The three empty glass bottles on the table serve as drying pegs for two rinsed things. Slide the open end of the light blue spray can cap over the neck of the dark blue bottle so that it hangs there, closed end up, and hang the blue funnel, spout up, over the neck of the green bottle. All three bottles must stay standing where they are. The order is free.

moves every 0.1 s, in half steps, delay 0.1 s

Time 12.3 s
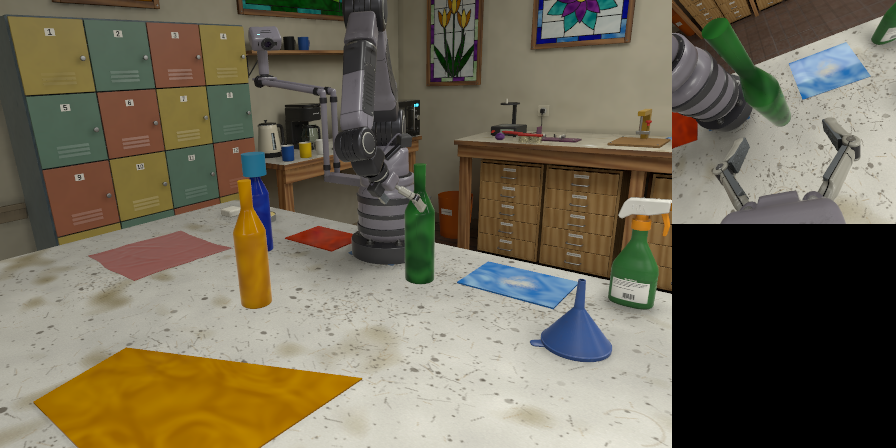C517 R534568493552572546565501424088

R577518418498540501500
R577520418498540501500
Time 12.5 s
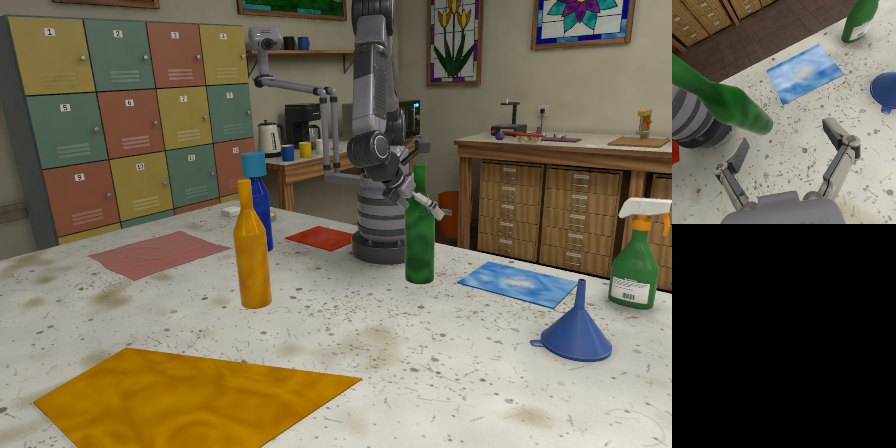C517 R545570482559573536551501414088

R575520417498540501500
R573520417498540501500
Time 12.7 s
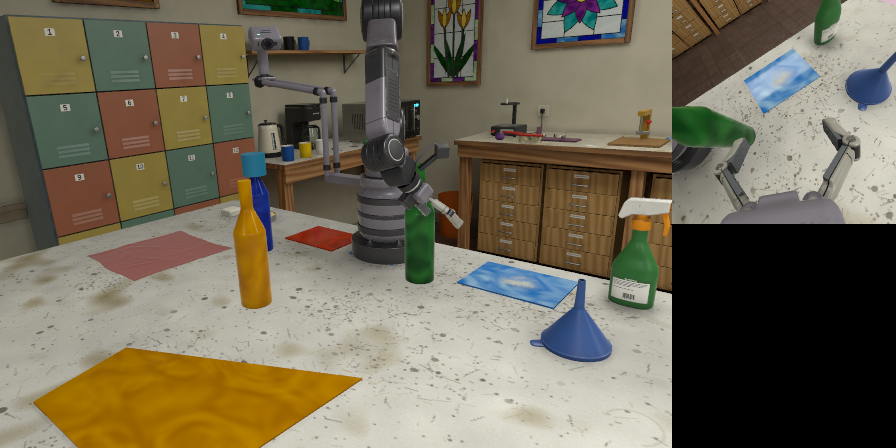C517 R551572476562573529542501409088

R574520415497542503500
R573520417499542504500
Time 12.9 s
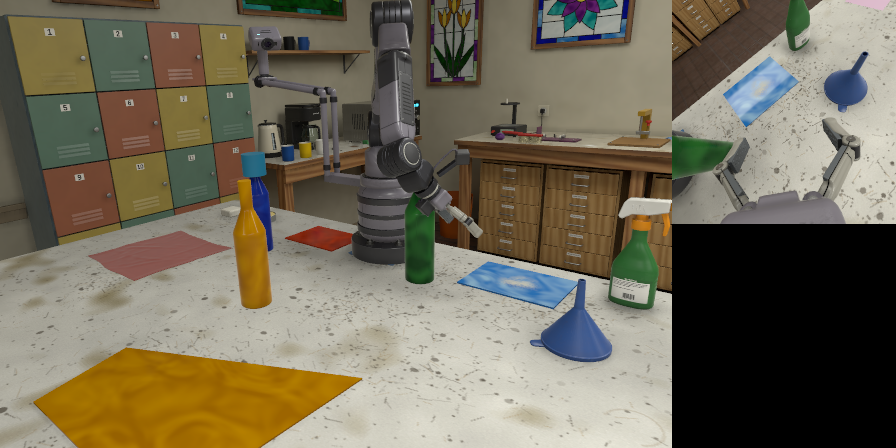C517 R559574467565573519528500404088

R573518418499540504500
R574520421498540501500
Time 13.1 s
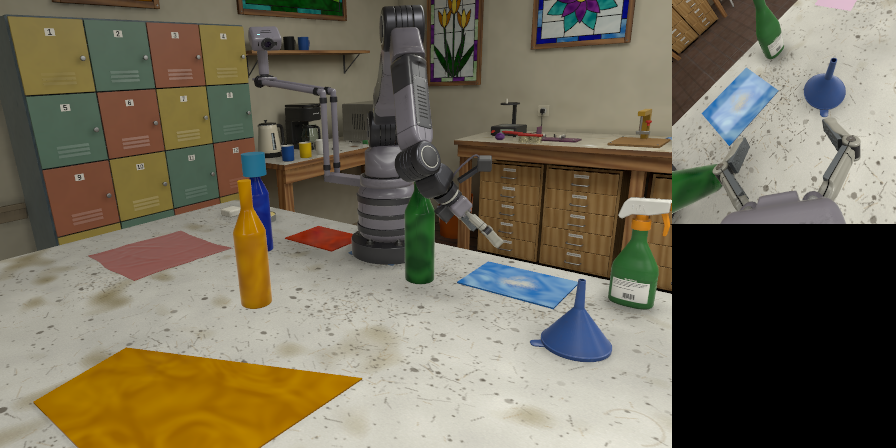C517 R567576459566574509514500401088

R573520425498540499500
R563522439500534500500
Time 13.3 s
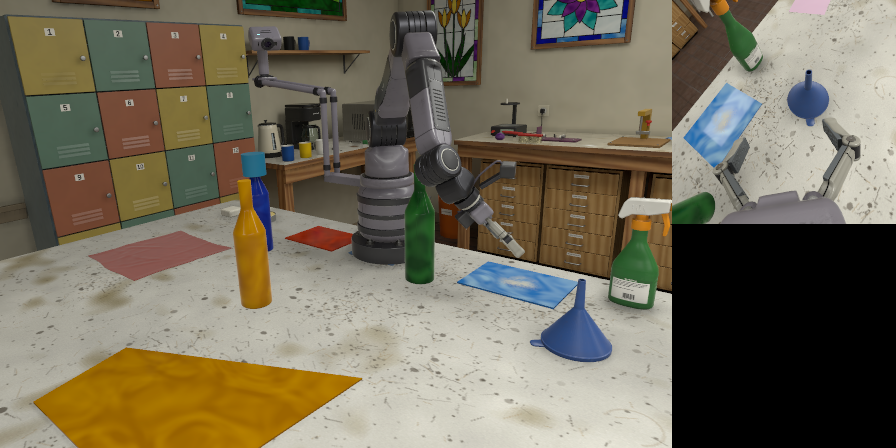C517 R576577450567575500500500400088

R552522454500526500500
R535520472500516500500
